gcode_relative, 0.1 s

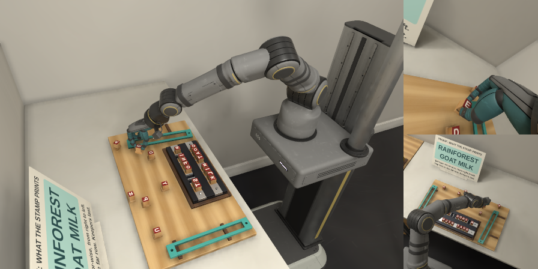R 589 -115 77, 1 -1 -100, 76 -65 2, 6, tips 13 26 104, 13 51 105, 6 37 53. Base. Camera 732 646 754, -34 -70 -63, -92 40 5

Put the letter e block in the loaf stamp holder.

G91 G1 X-3.7 Y3.7 Z0.6 A-0.3 B-0.9 C5.2 S0.0
